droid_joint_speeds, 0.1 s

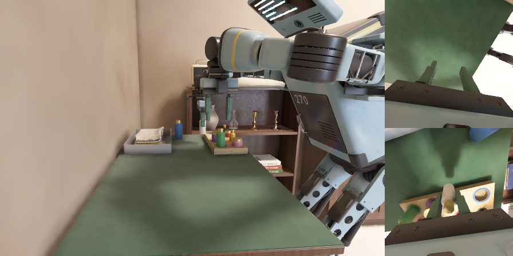R joints 126 54 -110 106 92 -76 51, 493 -293 104, 0 0 -100, -1 -100 0, 31. L joints 119 35 -83 102 -86 98 -18, 498 153 213, 0 -1 -100, -99 -10 0, 55. Torso joints 408. Base. Camera 643 915 338, -8 -98 -21, -100 8 0

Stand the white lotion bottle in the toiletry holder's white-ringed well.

[0.03, 0.33, 0.00, 0.51, -0.13, -0.05, 0.20, 0.74, 0.00, 0.00, 0.00, 0.01, 0.00, 0.00, 0.00, 0.50, 0.000, 0.000, 0.000, 0.00]
